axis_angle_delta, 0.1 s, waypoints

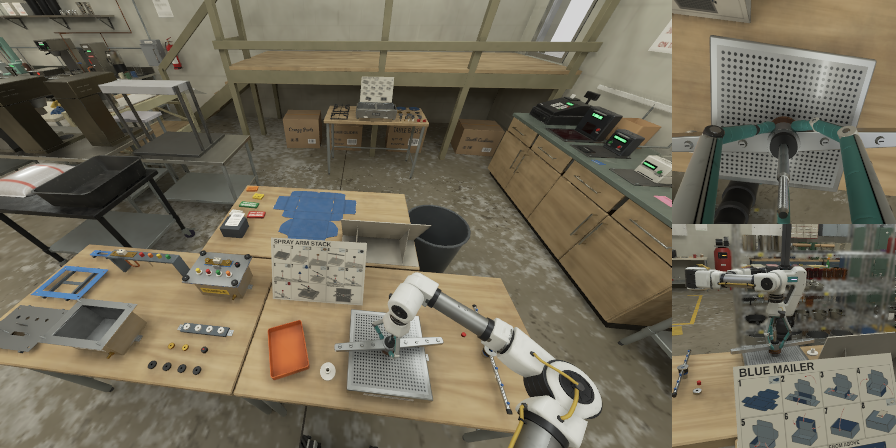R 498 -147 101, 0 0 -100, -36 -93 0, 40, tips 0 -22 198, 19 8 198, -32 18 199. Base. Camera 171 3 982, 72 9 -69, 13 -99 0

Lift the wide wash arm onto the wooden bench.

position: 0.0 0.0 1.3; rotation: -0.34 -0.30 -0.89 0.8; gripper: 2.6; thumb: 0.0 0.8 -0.2; index: -1.5 -0.1 -0.4; middle: 1.9 -1.2 -0.5
base: 0.0 0.0 0.0
